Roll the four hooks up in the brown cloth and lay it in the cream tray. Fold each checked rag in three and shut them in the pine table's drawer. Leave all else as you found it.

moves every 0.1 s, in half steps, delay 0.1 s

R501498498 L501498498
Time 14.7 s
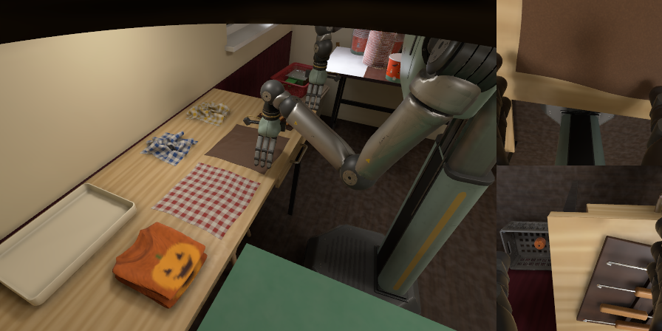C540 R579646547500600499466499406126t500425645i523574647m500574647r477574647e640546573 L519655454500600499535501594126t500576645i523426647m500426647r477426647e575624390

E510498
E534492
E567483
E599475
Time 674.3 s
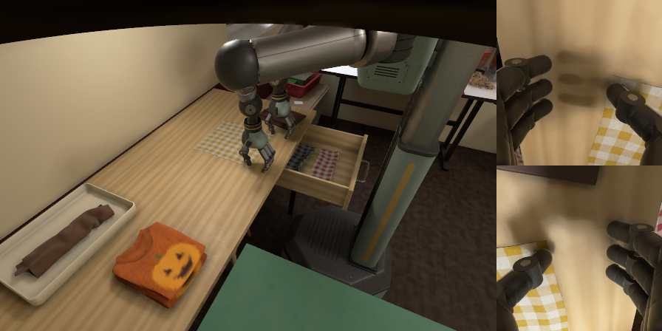C540 R536660498512599491590486458050t500465645i523532647m500533647r477533647e557562565 L510661444513599494411514543049t500535645i523467647m500468647r477467647e495550387

R536504487 L536504483
R534506486 L533504485
R528506489e497502495 L528504485
R519506494e497500495 L519504490
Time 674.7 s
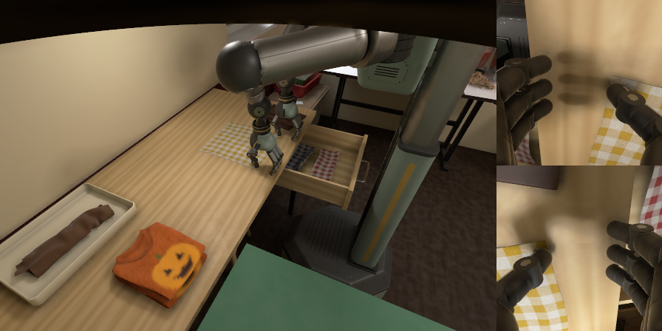C540 R543660495511599492590486458050t500465645i523533647m500533647r477533647e557563564 L517661441513599494411514543049t500535645i523467647m500468647r477467647e496550385

hold
hold
hold
R504496500501500497500 L504494498498498501500
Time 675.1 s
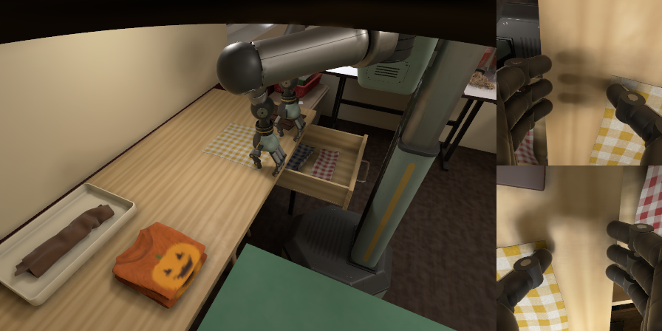C540 R544660494511599492590486458050t500465645i523532647m500533647r477533647e556562564 L518661440513599494411514543049t500535645i523467647m500468647r477467647e496550384

R504486500502500499500e491478496 L504484498
R500478500503500501500e487466493 L500478500501500502500
R497476504504500503500t500500499e488468491 L497474504502500504500
R491480505504502503500t500499499e493476495 L491480509502500504500
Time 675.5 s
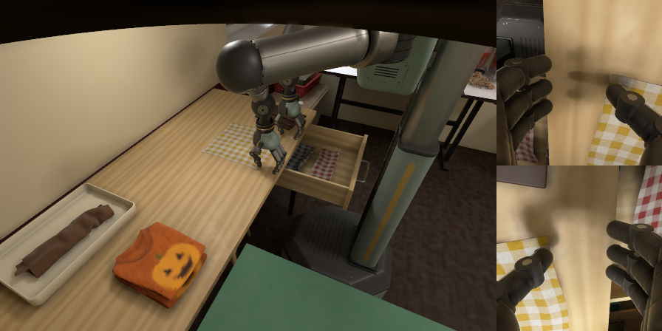C540 R544657494511599494590488458049t500466646i523532647m500533647r477533647e554558563 L518658440512599495410513543049t500534645i523467647m500468647r477467647e497549383

R481486508 L484486516502500504500t500501500
R465488512502500504500t500499500 L472488524502500504500
R452490517 L461488533500500504500
R444490519502500504500 L453490539500500504500
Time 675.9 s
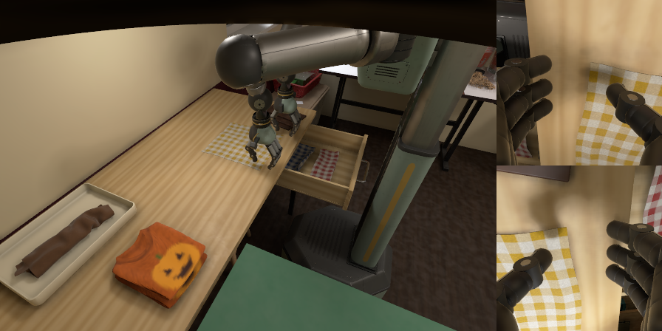C540 R538654496509600496590490457050t500466645i523533647m500533647r477533647e553554562 L513655444509600496410510543049t500535645i523467647m500468647r477467647e496547384

R440492519502500504500 L450492543502500504500
R436492521502500504500 L449492544502500504500
R436492521502500504500 L449492544502500504500
R444494519500500504500 L455494538502500504500
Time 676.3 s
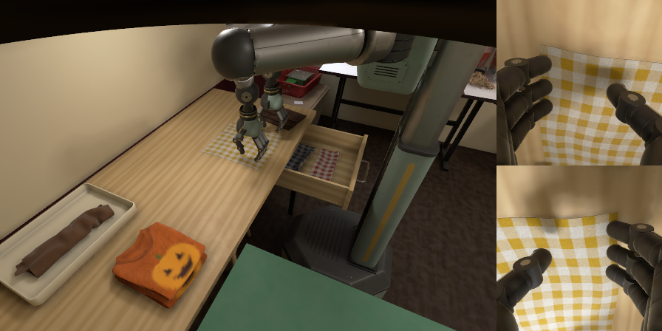C540 R522653501507600497590493457050t500465645i523533647m500533647r477533647e551551559 L500654454506600497410507543049t500535645i523467647m500468647r477467647e493545393

R451496515501500506500 L459496534502500504500
R457500514 L464500531502500504500e492494536
R464504513 L469502526e493496533
R466508514501500502500e490498481 L470506525
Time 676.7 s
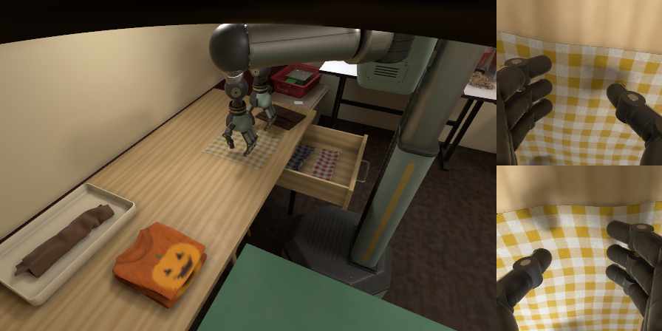C540 R513653504505600498590495457050t500465645i523533647m500533647r477533647e551550558 L492654460505600498410505543049t500535645i523467647m500468647r477467647e492545398

R468510513 L469510523502500504500
R468512513502500504500 L471514522
R472516511 L475516521
R472516511 L476514520
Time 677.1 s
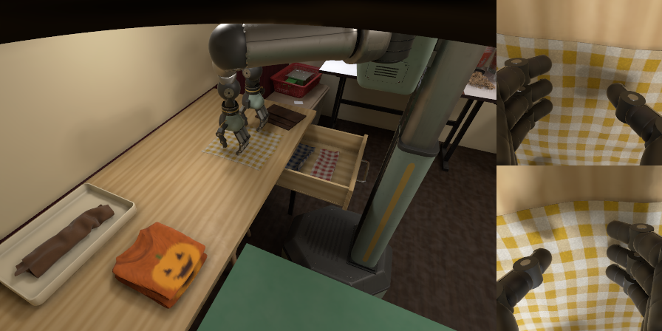C540 R505656506503600499590496457050t500465645i523533647m500533647r477533647e549550554 L485657465504600499410504543049t500535645i523467647m500468647r477467647e491546403

R475514509501500502500 L478514519499500503500
R481510508 L482512517
R486508508499500503500 L486508512502500504500
R493504504 L492502507
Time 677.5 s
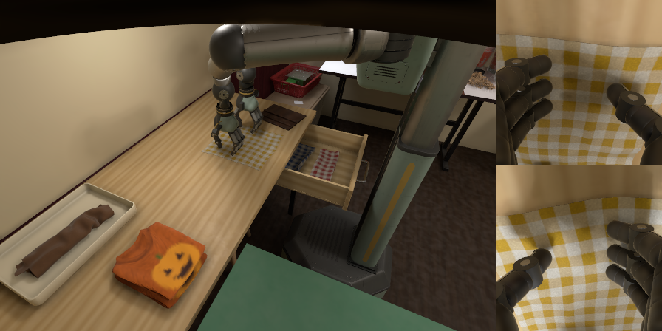C540 R499659508503600499590497457050t500465645i523533647m500533647r477533647e548552550 L479660469502600499410502543049t500535645i523467647m500468647r477467647e491548409

R498500501501500502500
L503498501
hold
hold
